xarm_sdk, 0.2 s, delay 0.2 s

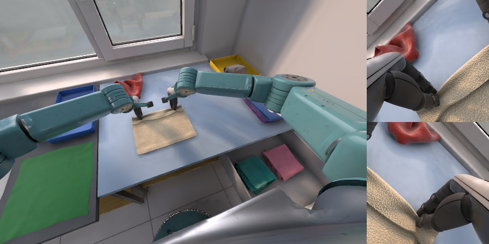R 622 -131 730, -7 5 -100, 100 6 -6, 0, tips 16 38 126, 23 51 126, 5 52 126. L 621 30 730, -6 -5 -100, -100 5 6, 0, tips 14 -37 126, 18 -52 126, 4 -52 127. Base. Head -20 54. Camera 202 -25 1204, 55 -20 -81, -34 -94 0
right.set_servo_cartesian([622.0, -130.6, 729.7, -176.3, -3.1, 93.0])
right.set_gripper_position(0)
right.move_thumb(15.5, 38.1, 125.8)
right.move_index(23.1, 51.0, 125.9)
right.move_middle(4.6, 52.1, 126.4)
left.set_servo_cartesian([620.7, 30.5, 729.9, 176.7, -3.1, -92.9])
left.set_gripper_position(0)
left.move_thumb(14.1, -37.2, 125.8)
left.move_index(18.1, -52.4, 126.1)
left.move_middle(4.1, -51.9, 126.6)
base.move(0.0, 0.0, 0.0)
head.move(-20.1, 54.5)

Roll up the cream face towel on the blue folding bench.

right.set_servo_cartesian([621.1, -130.5, 727.7, -176.2, -3.1, 93.0])
right.move_thumb(17.5, 62.5, 116.7)
right.move_index(19.8, 36.4, 120.0)
right.move_middle(4.9, 43.7, 122.3)
left.set_servo_cartesian([618.9, 31.2, 728.0, 176.6, -3.0, -92.9])
left.move_thumb(17.2, -61.6, 116.9)
left.move_index(19.3, -37.9, 120.3)
left.move_middle(4.4, -43.9, 122.3)
base.move(0.0, -0.1, 0.0)
